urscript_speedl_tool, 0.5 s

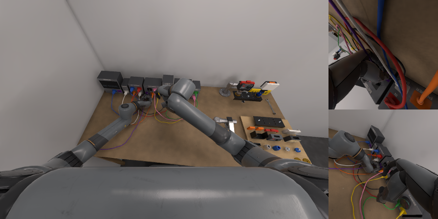R -8 504 373, -6 100 4, -57 -6 82, 19, tips 17 22 108, 26 71 109, 6 44 75, -13 40 67. L -129 630 510, 6 12 99, -88 -47 11, 0, tips 21 -37 125, 24 -53 119, 6 -49 120, -12 -33 68. Base. Head 0 58. Camera 1484, 0 85 53, 100 0 0

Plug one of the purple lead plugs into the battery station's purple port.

speedl(in_tool([-0.001, 0.000, 0.000, 0.00, 0.00, 0.00]), a=5) # right
rq_move(204) # right
set_thumb([0.000, 0.000, 0.000]) # right
set_index([0.000, 0.000, 0.000]) # right
set_middle([0.000, 0.000, 0.000]) # right
set_ring([0.000, 0.000, 0.000]) # right
speedl(in_tool([-0.001, 0.000, 0.004, 0.00, 0.00, 0.00]), a=5) # left
rq_move(255) # left
set_thumb([-0.007, 0.034, 0.011]) # left
set_index([0.000, 0.000, 0.000]) # left
set_middle([0.000, 0.008, -0.006]) # left
set_ring([0.000, 0.000, 0.000]) # left
set_base([0.000, 0.000, 0.000])
set_head([0.00, 0.00])
